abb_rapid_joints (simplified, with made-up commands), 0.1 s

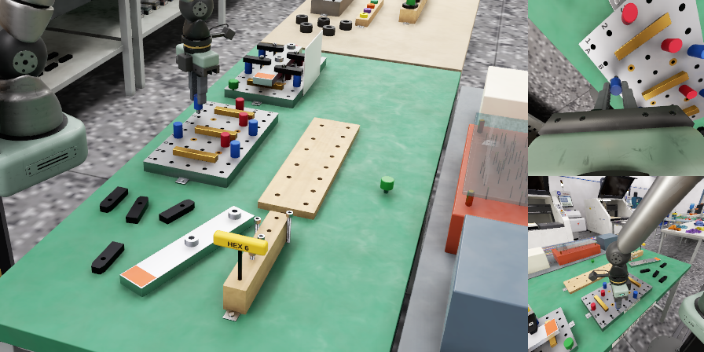R joints 18 19 -10 127 6 34 -23, 388 -180 897, 0 0 -100, -17 -98 0, 20. Torso joints 500. Base. Camera -693 -1235 1547, 68 53 -50, 63 -78 3
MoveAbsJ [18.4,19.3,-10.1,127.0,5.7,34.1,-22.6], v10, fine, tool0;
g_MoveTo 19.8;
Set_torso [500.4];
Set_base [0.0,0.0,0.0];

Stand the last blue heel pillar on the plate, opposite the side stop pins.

MoveAbsJ [18.6,19.7,-9.9,127.2,5.9,33.5,-22.9], v30, fine, tool0;
g_MoveTo 0.1;
Set_base [-0.2,0.0,0.0];
